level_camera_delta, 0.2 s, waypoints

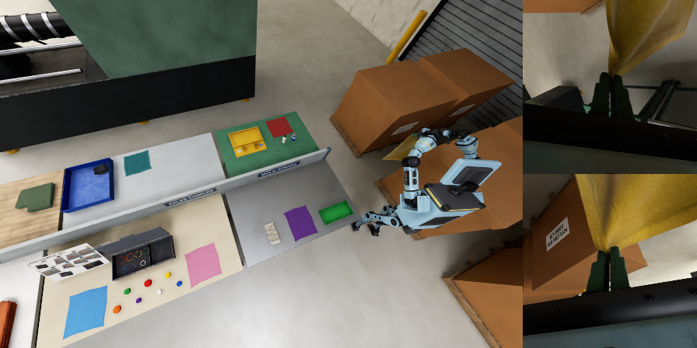R 1799 1261 1106, -4 79 61, -99 -11 7, 4. L 1550 1262 1088, -3 79 61, -21 59 -78, 5. Base. Camera 1829, 5 90 44, 100 -6 0

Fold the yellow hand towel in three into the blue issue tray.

R499500500499499500502 L499500499499500501502 B587507591
